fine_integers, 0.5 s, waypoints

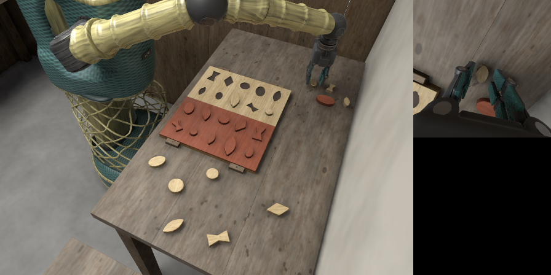R 847 239 38, 0 0 -100, 96 29 0, 41. Base. Camera 906 -813 852, -29 55 -78, 88 47 0
84742,23929,3829,18737,25211,85,4098,0,0,0

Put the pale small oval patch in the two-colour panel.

84773,23914,2425,18442,25438,79,4100,19,1,1
